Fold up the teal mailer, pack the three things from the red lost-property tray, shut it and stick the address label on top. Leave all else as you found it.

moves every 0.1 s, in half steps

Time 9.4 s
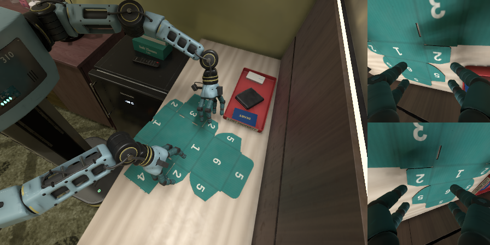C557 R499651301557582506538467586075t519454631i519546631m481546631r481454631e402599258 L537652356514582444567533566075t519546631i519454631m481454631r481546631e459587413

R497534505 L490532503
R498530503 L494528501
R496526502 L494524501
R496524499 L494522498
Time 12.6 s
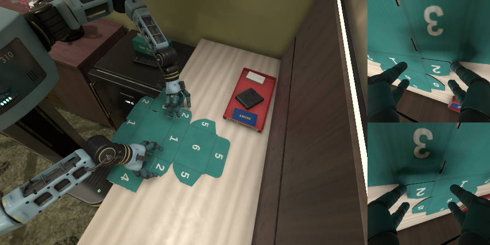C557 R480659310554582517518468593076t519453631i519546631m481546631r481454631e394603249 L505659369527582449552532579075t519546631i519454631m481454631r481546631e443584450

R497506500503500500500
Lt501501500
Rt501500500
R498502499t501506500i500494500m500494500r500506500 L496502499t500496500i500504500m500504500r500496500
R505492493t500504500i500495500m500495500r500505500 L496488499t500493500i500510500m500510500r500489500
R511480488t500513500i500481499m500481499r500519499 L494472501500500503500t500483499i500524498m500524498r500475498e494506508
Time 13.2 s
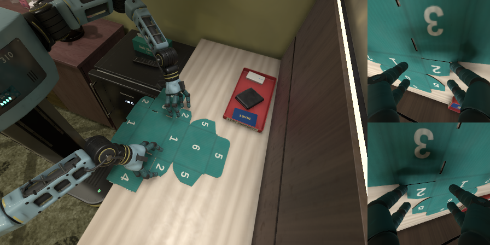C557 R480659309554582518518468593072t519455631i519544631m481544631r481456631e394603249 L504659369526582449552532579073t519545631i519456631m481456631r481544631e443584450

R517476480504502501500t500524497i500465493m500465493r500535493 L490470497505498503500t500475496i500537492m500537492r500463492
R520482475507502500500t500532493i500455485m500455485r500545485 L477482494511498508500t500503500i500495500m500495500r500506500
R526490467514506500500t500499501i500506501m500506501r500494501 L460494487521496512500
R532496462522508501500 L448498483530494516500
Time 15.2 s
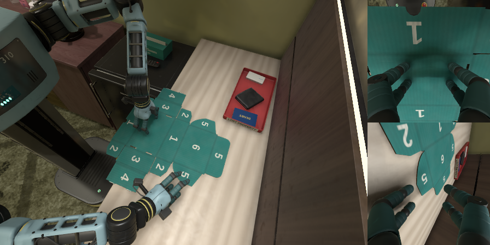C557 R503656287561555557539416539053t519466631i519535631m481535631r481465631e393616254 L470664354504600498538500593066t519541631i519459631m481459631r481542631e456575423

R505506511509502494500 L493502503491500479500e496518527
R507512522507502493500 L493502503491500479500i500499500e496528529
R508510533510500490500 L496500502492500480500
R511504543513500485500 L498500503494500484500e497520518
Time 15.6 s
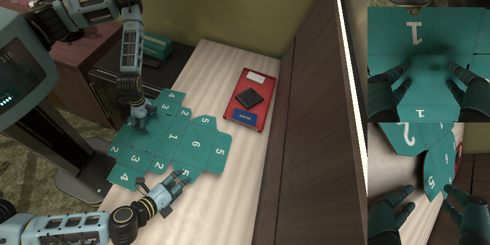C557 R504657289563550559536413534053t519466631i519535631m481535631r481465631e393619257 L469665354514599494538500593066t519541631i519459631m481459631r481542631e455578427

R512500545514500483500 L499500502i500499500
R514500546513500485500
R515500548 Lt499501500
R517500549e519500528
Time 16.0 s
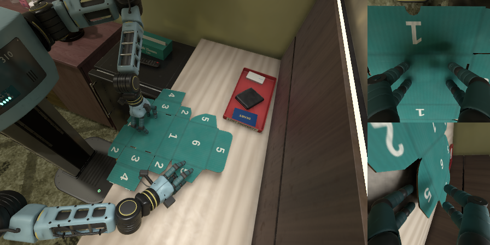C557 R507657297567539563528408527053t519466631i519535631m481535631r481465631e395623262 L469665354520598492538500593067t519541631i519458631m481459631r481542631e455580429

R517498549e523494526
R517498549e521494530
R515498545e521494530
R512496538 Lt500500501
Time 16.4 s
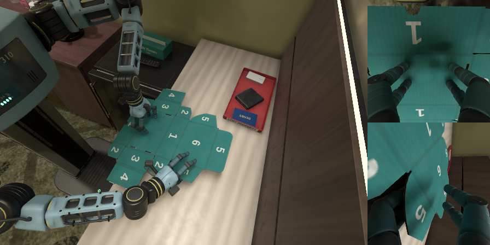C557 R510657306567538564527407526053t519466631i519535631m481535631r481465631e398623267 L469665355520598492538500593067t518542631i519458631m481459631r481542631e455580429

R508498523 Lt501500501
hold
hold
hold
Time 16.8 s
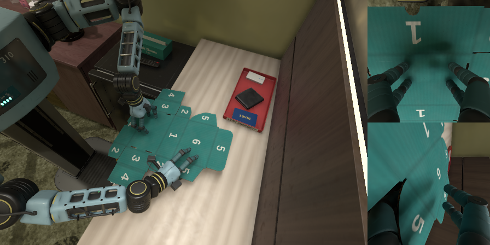C557 R512657310567538564527407526053t519466631i519535631m481535631r481465631e400622269 L469665355520598492538500593068t519542632i519458631m481459631r481542631e455580429

Rt500506500i500494500m500494500r500506500 L503494500505500513500i500501500
R496500499t500512500i500488500m500488500r500512500 L507488497510500527500
R494500498t500512500i500488500m500488500r500512500 L512482494511500533500t500500499
Rt500502500i500498500m500498500r500502500 L520482490511500530500
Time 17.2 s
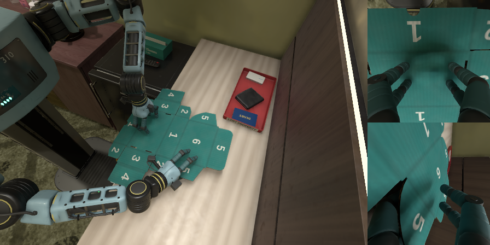C557 R512657310567538564527407526038t519473632i519528631m481528631r481472631e399622269 L470664355511599496538500593067t519542632i519458631m481459631r481542631e456579426

R494498498501500498500t500509498i500487497m500487497r500513497 L534482483
R494498498t500517493i500475490m500475490r500526490 L548488478
R494500498t500525489i500464482m500464482r500536482 L547498479
R494500498t500519492i500473486m500473486r500527486 L533510484500500500500
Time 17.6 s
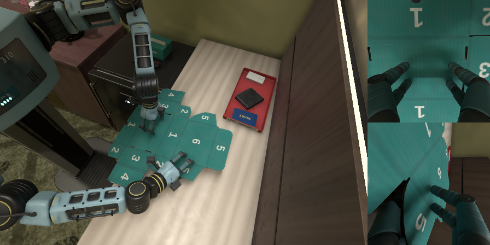C557 R512658310567537564527407526000t519489627i519505624m481509626r481493625e399623268 L478661351500600500538500593067t519542631i519458631m481459631r481542631e457580421

Rt500490505i500515507m500512505r500485506 L517522493
R494498498498498499500t500488506i500521509m500515507r500482508 L508530496
R492494501494490491500t500488504i500524508m500516506r500480507 L506526499
R489490502487482481500t500493502i500510503m500509503r500488503
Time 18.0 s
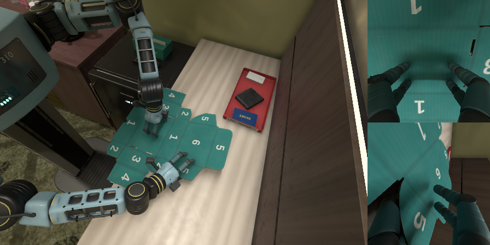C557 R511658309567536564524407527026t518477632i519519631m481520632r481479632e399623268 L480665350500600500538500593067t519542631i519458631m481458631r481542631e458582418

R487484505483476473500i500501500m500501500r500499500 L499510502
R484482506479474470500t501500500i500497499m500497499r500504499 L499510502
R483480507478474469500t500502499i500497499r500505499 L499510502501500498500r500499501
R481478506479474468500t500504499r500505499 L499510502500500497500
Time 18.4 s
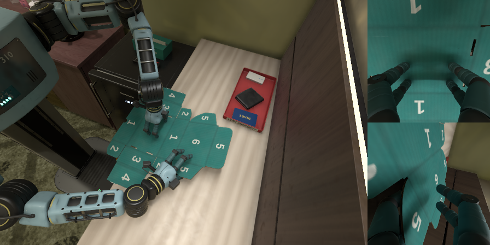C557 R509655310564533569506408538031t519474633i519521631m481522632r481477632e398624268 L480665350500600500537500593067t519542631i519458631m481458631r481542631e458582418

R480476508479476468500t500505499r500504499 L496508502497500493500t499500501
R477476508479476468500t500505499r500504499 L496508502497502490500
R473472510477476467500t500505498 L495508504497502488500
R470470511478476465500t501505498m500499500r500504499e485502480 L495510504493502485500
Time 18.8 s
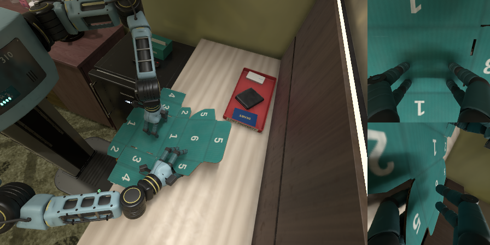C557 R505651312560529575479416550026t518478632i519520631m481520631r481480631e396626267 L480664350505600498537500593067t519542631i519459631m481459631r481542631e458581419

R466470513478478465500 L494510505493500483500i500500501e496492517
R465472514476480465500 L494510505491500481500
R465474514476482465500t500503499 L494512505491502479500r500499500
R464478516476482465500t500503499 L494512505490502476500t500499500i500499501
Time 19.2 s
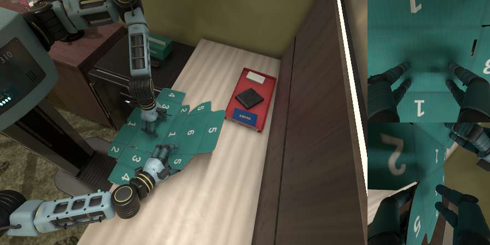C557 R499646314557527577456431557024t519480631i519520631m481520631r481481631e392627262 L480663350516599494537500593067t518542631i519459631m481458631r481541632e457579423

R466480517474484464500 L494512505490502473500r500500499e494510525
R464482519473486466500 L492514504488500472500e495524528
R464484519473486466500r500502499 L492514504488500472500e495534528
R462486519472486467500t500504499 L492514504490502473500e494546530
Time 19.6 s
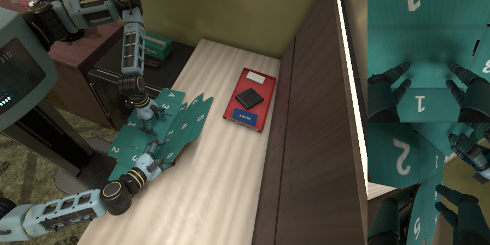C557 R493643315557527578440449562024t519480631i519520631m481520631r481481631e387629258 L479662350529595488537500593067t519543631i519459631m481458631r481541631e455581428

R460488521472486467500e486506485 L492514504490502473500t500498501e490568535
R462490519470486466500e477502481 L492516504491502474500i500498501e485586538
R460490521471484465500r500501500e476500483 L493516507490502476500t500497501e480590535
R462494522474486467500e480500483 L495516507492502477500i500497501e478582531
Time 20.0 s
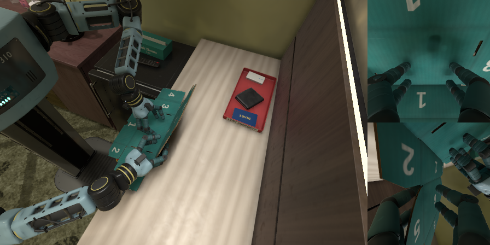C557 R487641318557527577427473563023t518480631i519520631m481520631r481481630e381630254 L478661350543589483537500593067t519544631i519460631m481458631r481541631e453593434

R474496519481488479500e488500489 L497518505494500484500t500496500i500496501e483558520
R489498512490494490500 L499518504497500490500t500496500
hold
Rr500500501
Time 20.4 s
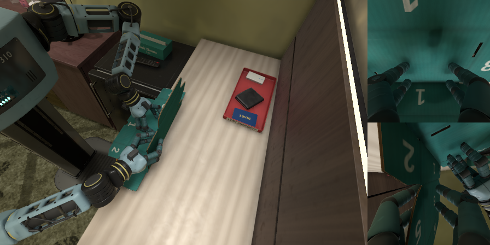C557 R482640320557528578421489561023t519481631i519520631m481520631r481482630e379630253 L478661351550584480537500593067t518542631i519458631m481458631r481541631e451599437

hold
R499500504498498499500t500502500 L500518500500502497500t501497501i500498502
R489500509491496489500r500499500 L499518502497502493500e492524504
R476502513482492477500 L497518500497500488500e489536509
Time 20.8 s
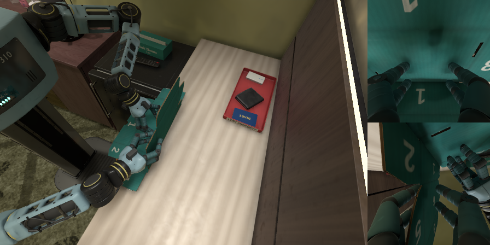C557 R481640320556527578420495560023t519481631i519520631m481520631r481481631e379630253 L477661351551583479538500593067t518542631i519458631m481458631r481541631e450600438

R470502515476488468500 L498518503496500485500e484544508
R465506514474488467500 L498518503496500485500t501496500e484540508
R457508516474488467500 L499518502497500488500e488530506
R446514520477490471500t499503499 Le492524501
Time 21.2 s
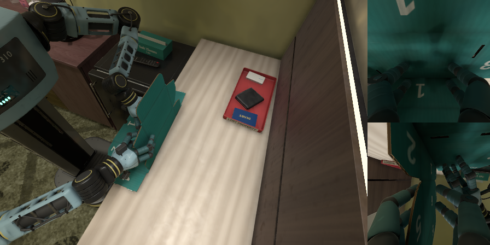C557 R476641322557528578418517554024t519480631i519520631m481520631r481480631e374632251 L477661351557579476538500593067t518541631i519458632m481458631r481541631e448606440

R435520522483492478500 Li500498500
R431524524489494487500 L498512499t501498500i500499500
R439526520
R453524518
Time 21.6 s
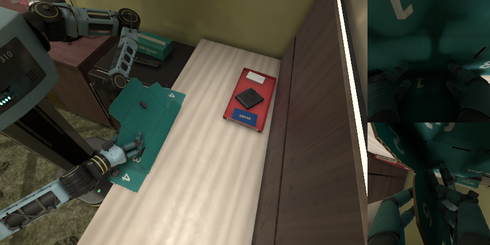C557 R464645326557528577418530549024t518480631i519520631m481520631r481480631e366633248 L477662351558578476538500593067t518541631i519457631m481458631r481541631e447607440

R470518511
R487510505 Lt501499500i500500501
R512494497t500508498
R536480487502500504500
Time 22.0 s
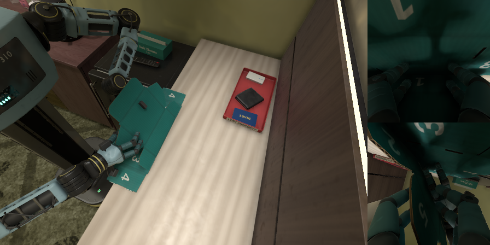C557 R462646327557528577418530549028t518476632i519520631m481520631r481480631e364633247 L477662351558578476538500592067t518541631i519457631m481458631r481541631e447607440

R560472479507502510500t501509497 L501512498502498501500
R575470475513506516500t501506498 L503512500502498504500
R573476473519510526500 L503512500504498508500i500500501
R562484475522512531500 L504512498505498511500i500501500
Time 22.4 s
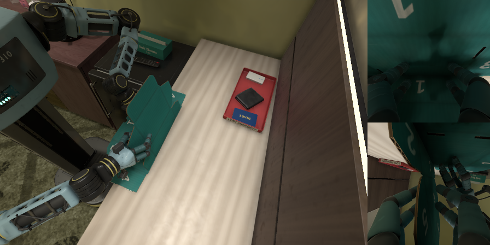C557 R474641323556528578417517553019t519485629i519520631m481520631r481480631e372632250 L477662351555580477538500592067t518541631i519457631m481458631r481541631e447607440

R549492476526512533500t500500501 L504514498508498513500t502499501
R540496479526512533500t500499501e529488508 L504514498508498516500
R535498478524514535500t500498501 L505514496509498519500
R533500477524514535500t500498501 L506514499509498521500
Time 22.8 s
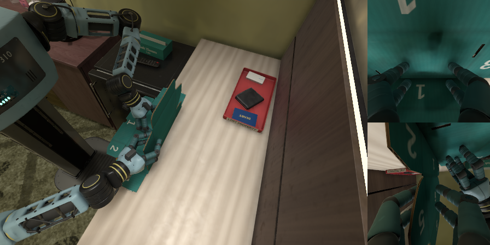C557 R481640319556528578420494559020t519484630i519520631m481520631r481480631e378630252 L478662351548586481538499592067t519542631i519458631m481458631r481541631e449606437

R530502472524514535500t500497501 L506514499508498523500t501499500
R528504464524512535500 L506514499508498523500
R522506452523512533500t500498500 L506514499507498522500
R515508442522512531500 L506514499506498519500i500502501
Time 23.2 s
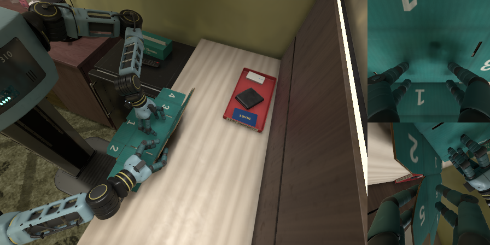C557 R486641312556528578429466562023t519480631i519520631m481520631r481480631e381629253 L479663351534593486538500592067t519541631i519457631m481458631r481541631e451605434

R502510428520510527500 L504514498506500516500
R493510421517508522500 L503514500505500513500t501500500
R488508427511506515500 L503514500505498511500
R487504442506504509500 L502512501503498507500i500502501
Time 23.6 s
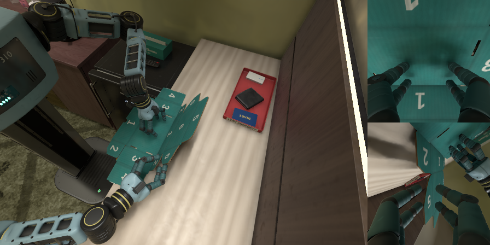C557 R485643299556528578438452562024t519480631i519520631m481520631r481480631e379629251 L479663350525596490538500592067t519542631i519458631m481458631r481541631e452605431

R490502466e490492486
Li500502501
R498500496
hold
L499512502t500499501
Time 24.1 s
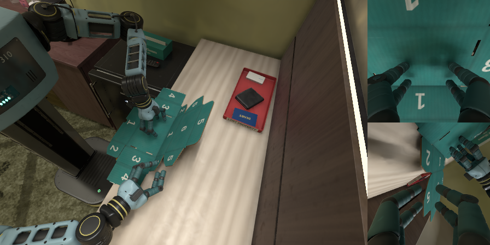C557 R484643296556528578438451562024t519480631i519520631m481520631r481480631e377627249 L479663350524596490538500592067t519542631i519458631m481458631r481541631e452605431

hold
hold
R502500504
hold
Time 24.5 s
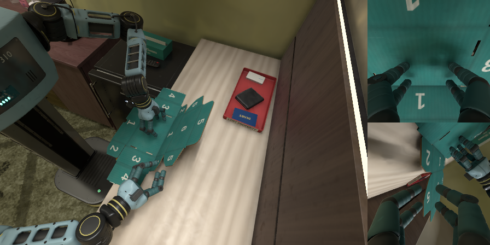C557 R485643296556528578438451562024t519480631i519520631m481520631r481480631e377627249 L479663350524596490538500592067t519542631i519458631m481458631r481541631e452605431

hold
R502502501
hold
hold
hold
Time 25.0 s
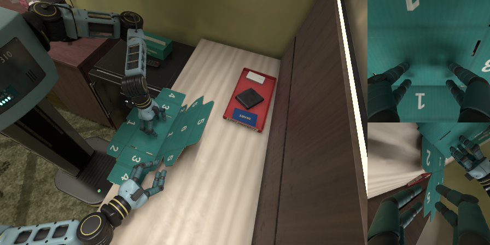C557 R485643296556528578438451562024t519480631i519520631m481520631r481480631e378628249 L479663350524596490538500592067t519542631i519458631m481458631r481541631e452605431

R480506518504504508500 L500488503
R457514536507506515500 L500468503
R431518559510510524500 L499460502t500499500
R410518571512512528500 L499466502t500500499i500499500
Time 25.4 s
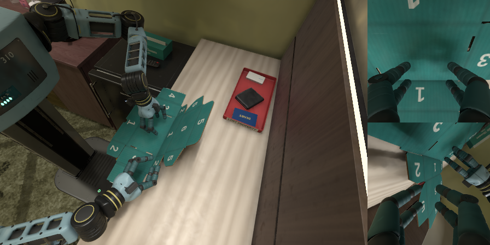C557 R478646303557530576447443563024t519480631i519520631m481520631r481480631e372629247 L480659350525596490538500593064t519541632i519460632m481458631r481541631e453603431

R399516580512512528500e438490466 L509484504500500503500t500501499i500499499
R395518585514512529500e446482466 L524498505503498507500
R397518586514510529500e455478470 L533506506503498510500
R397518586514510529500 L534508507504498508500i500499500
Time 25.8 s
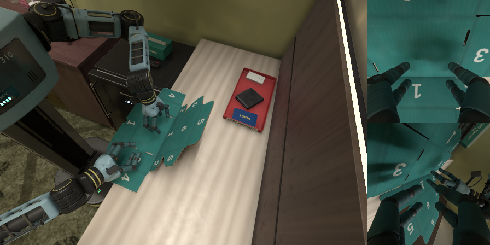C557 R460649317557535574463430561024t519480631i519520631m481520631r481480631e362626241 L484658351521597492537500593066t519542631i519459631m481458631r481541631e453603430

R397516586514510529500 L524512505
R396516588514512529500 L510520503
R396518588514512532500 L500524500500500500500
R398522587516514536500 L497526500
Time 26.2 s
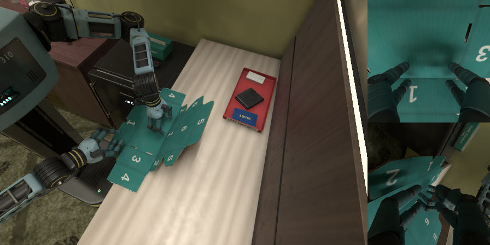C557 R442653332556540573481420558024t519480631i519520631m481520631r481480631e355626240 L486662352519598493537500593067t519542631i519458631m481458631r481541631e453604429

R408528581518516540500 L497526500e501504496
R419534572519520543500 L497524500
R441544556519520546500 L499518502
R466550537517520544500
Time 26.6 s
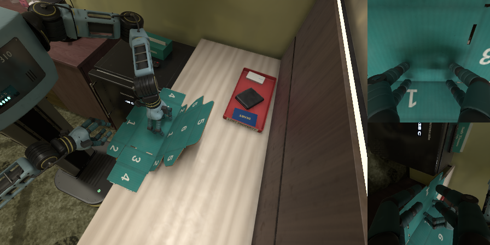C557 R429658343554545571505414550024t519480631i519520631m481520631r481480631e347637248 L486664352519598492537500593067t519542630i519458631m481458631r481541631e453604429

R491552516517516539500 Lt500499501
R510546503514514532500
R523528492508508520500
R531512488
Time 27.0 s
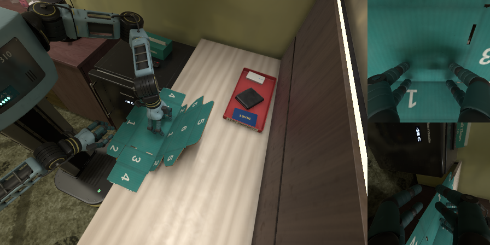C557 R430666344550549571528413541024t519480631i519520631m481520631r481480631e347641252 L486664352519598493537500593067t519542631i519458631m481458631r481541631e454604428

R534500487500502503500
R533494489499502502500
R525476493495502504500 Lt500499501i500500501
R520456497490502507500
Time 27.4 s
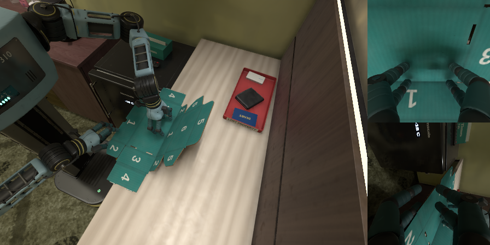C557 R435664342550551570530414542024t519480631i519520631m481520631r481479631e351640252 L486664352519598493537500593067t519542631i519458631m481458631r481541631e454604428

R518442498486504510500
R525438496485506511500
R535440493485506511500r500505499
R543446489486506510500
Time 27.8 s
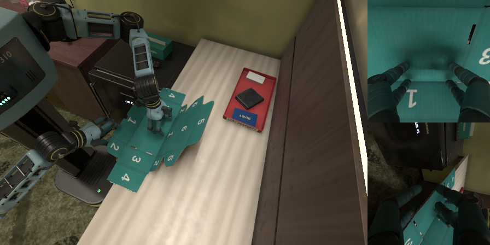C557 R439655341548560564537420548024t519480631i519520631m481520631r481475632e360640253 L486663352519598493536500593067t519542631i519458631m481458631r481541631e454604428

R552456486487506508500r500508498 Li500500501
R557466482488506506500r500509498
R561480480490506507500r500510498 Lt500499501
R561490480490506507500r500511497
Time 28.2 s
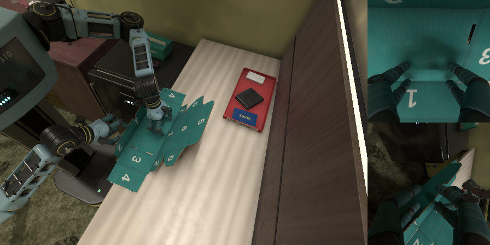C557 R447650339547566558542425551024t519480631i519520631m481520631r481475632e370638255 L486663352519598493536500593067t519542631i519458631m481458631r481541631e454604428

R554500482r500512497
R545506485494502501500
R536512487r500510497 Lt500498500i500500501
R530514489r500506498
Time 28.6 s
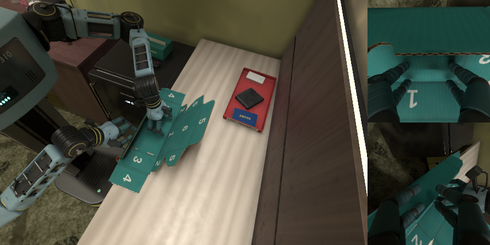C557 R456651335546569555545428552024t519480631i519520631m481520631r481486629e376636257 L486663351519598493536500593067t519542631i519458631m481458631r481541631e454604428

R520512492r500503499
R507506497r500501500
R484492506r500499500
R462482515501500498500r500498501 Li500501501
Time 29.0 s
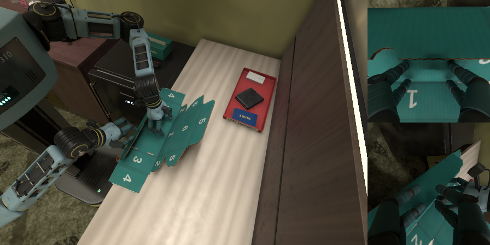C557 R455651335547569555545428553024t519480631i519520631m481520631r481486629e376636257 L486663352519598493536500593068t519541631i519458631m481458631r481541631e454604428

R442484523505498496500r500497501
R431494524509494491500r500496502 Lt500499501
R428506525510494490500r500495502e440522491
R431512524510494493500r500495502 Li500502501
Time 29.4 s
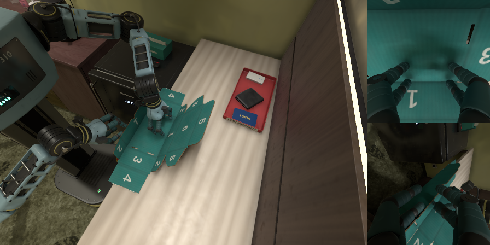C557 R444650339549564559540423550024t519480631i519520631m481520631r481483631e369638255 L486663352519598493536500593067t519542631i519458631m481458631r481541631e454604429

R438508525508494496500r500496501
R448500522
R465496514
hold
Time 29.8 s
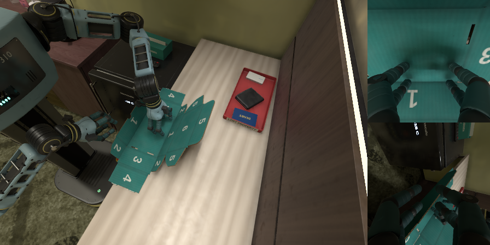C557 R436650343548562562538422549024t519480631i519520631m481520631r481480631e362641254 L486663351519598493536500593067t518542631i519458631m481458631r481541631e454604428

hold
hold
hold
R507486483503500502500
R517472463507500507500
